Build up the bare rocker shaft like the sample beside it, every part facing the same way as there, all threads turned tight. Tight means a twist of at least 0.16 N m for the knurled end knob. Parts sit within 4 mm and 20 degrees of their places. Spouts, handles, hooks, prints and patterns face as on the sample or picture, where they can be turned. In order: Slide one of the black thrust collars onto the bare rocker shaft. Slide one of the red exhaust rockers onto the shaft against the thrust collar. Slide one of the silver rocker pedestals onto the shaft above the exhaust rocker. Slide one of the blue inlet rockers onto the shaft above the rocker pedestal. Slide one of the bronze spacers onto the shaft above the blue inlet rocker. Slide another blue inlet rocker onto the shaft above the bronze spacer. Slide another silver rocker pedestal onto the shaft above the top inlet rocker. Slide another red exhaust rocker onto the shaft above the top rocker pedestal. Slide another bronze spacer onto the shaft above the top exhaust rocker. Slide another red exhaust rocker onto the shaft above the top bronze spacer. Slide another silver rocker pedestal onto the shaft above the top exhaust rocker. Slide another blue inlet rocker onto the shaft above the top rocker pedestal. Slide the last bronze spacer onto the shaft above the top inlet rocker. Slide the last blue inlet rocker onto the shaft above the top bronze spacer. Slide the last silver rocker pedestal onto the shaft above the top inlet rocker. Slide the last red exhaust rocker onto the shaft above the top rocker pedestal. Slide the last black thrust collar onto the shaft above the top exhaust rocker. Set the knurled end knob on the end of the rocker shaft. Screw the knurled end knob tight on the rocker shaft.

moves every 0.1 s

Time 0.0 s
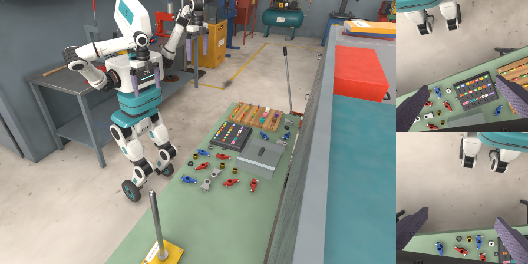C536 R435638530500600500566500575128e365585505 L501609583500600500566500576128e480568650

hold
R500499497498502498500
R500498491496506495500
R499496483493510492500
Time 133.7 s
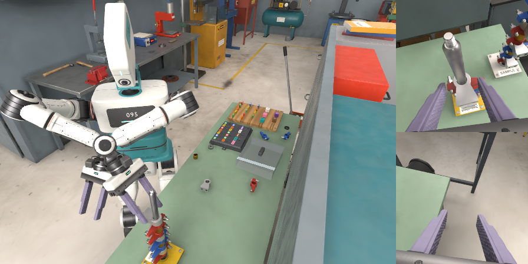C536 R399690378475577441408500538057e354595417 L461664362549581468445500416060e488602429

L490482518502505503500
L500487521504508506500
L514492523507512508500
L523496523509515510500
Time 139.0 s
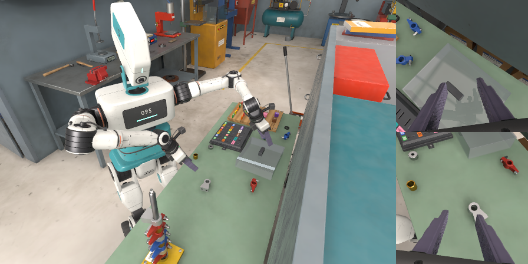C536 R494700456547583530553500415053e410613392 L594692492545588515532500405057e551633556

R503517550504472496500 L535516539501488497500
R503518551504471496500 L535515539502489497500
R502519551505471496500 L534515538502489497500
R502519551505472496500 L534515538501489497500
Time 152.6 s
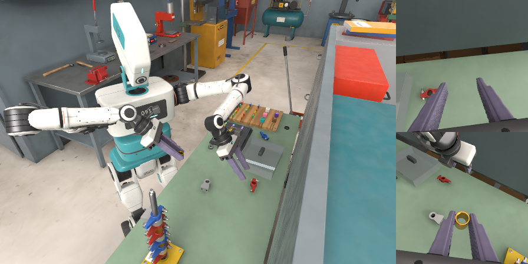C536 R483656421569572494491500400026e369596394 L553686427553582478463500407056e553617505

R490467454500522500500 L540509542500476499500
R490467454500523501500 L539507543500477499500
R490467454499523501500 L538507545501477499500e504505522
R489467454499523500500 L536508546501477498500e503504521
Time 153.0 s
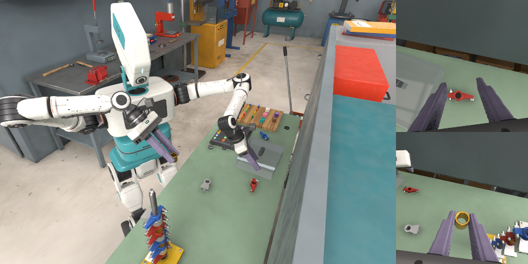C536 R478641401563572471458500409026e363591399 L570689446558581498497500400056e555620515

R488467455499523500500 L534508547500476498500e503507522
R488468454500522500500 L532509548500476498500e503510523
R488472453500522500500 L530510549501476498500e502509521
R486479450499521500500 L528511550502476498500e501509519
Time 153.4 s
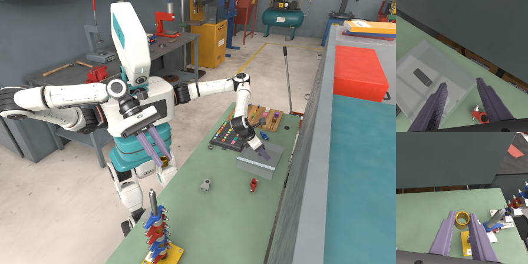C536 R472628381550572453431501428026e364586403 L584693467557580520533500406056e557624525

R486486448499519500500 L526511551501476498500e500508519
R487494451499515500500 L524512552501476498500
R489502457499512500500 L522512552502476498500
R492507470499508500500 L520513552502475498500
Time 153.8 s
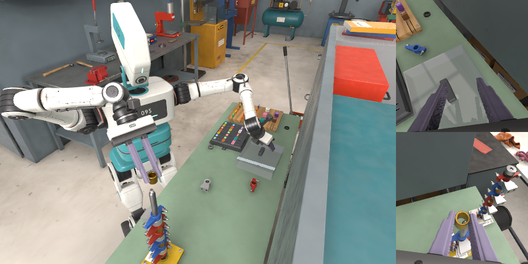C536 R467627361539572443417500444026e365586403 L595699490547578541565500424056e557628534

R496509484 L519513552502475498500
R498506494500501500500 L517514553502476498500
L515515553502476498500
L514515552502476499500
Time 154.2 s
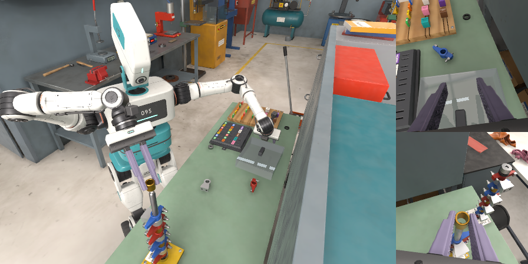C536 R466629358538572442416500446026e365587401 L602705513530576558588500453056e556632541

L514515552502476499500
L513515552502476499500
L511515551503476499500
L510514547503478499500e501504494
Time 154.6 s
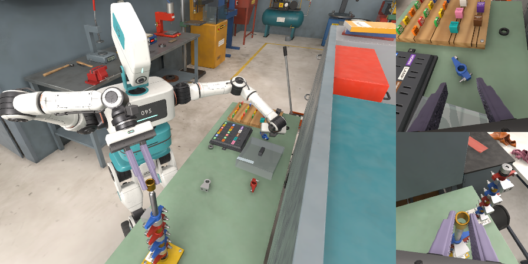C536 R466629358538572442416500446026e365587401 L608712535507573568599501488056e556636542

L509513541502481499500
L506509530501486499500
L504506520501491500500
L503502509
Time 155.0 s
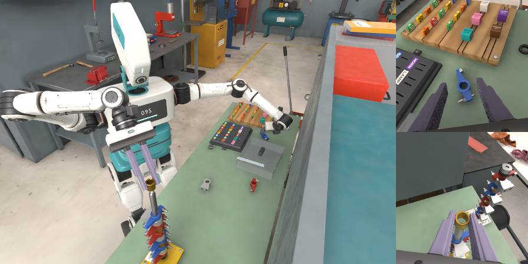C536 R466629358538572442416500446026e365587401 L610715547494572569600501508056e556638539

L501501502500499500500
R500500500 L500500500500500499500
hold
hold
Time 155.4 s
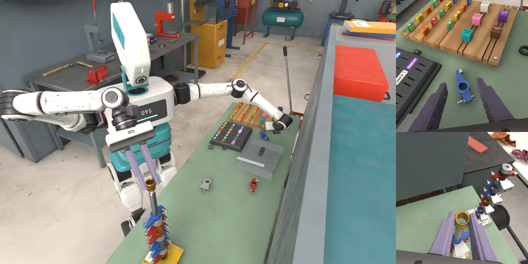C536 R466629358538572442416500446026e366587401 L610715547495572569600500508056e556638539

R500506500 L499507506
R500513501 L499515512
R500516501 L499522514
R500517500e499501499 L499524511500501500500
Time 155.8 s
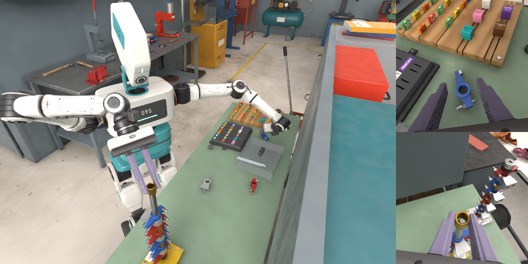C536 R466634358538572442416500446026e365588400 L610723552495572569600500508056e556640540

R499520500 L499521507
R500524500 L500516503500501500460
R500532500 L501510500500500500460
R500537500 L500504499499500500460
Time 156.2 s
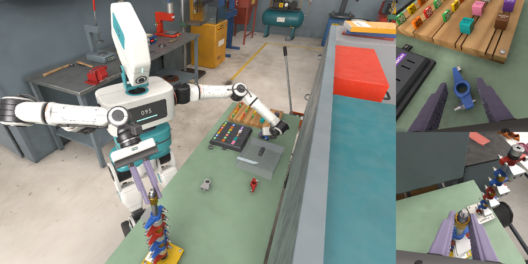C536 R466646358538572442416500446026e365590399 L610729553495571570600500507056e556643538

R499535500 L500501499499500500500
R500529500e504506495 L500500500500500500460
R500520500 L500500500500500500470
R500513500500500500525
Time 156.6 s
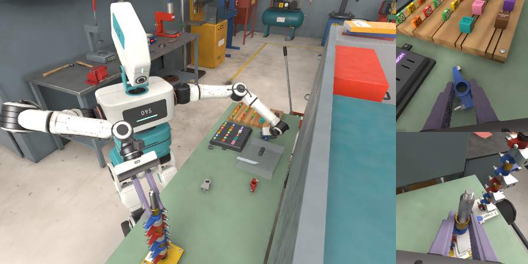C536 R466657358538572442416500446026e367593396 L610729553495572569600500507030e556643538

R500506500
R500502500
hold
hold
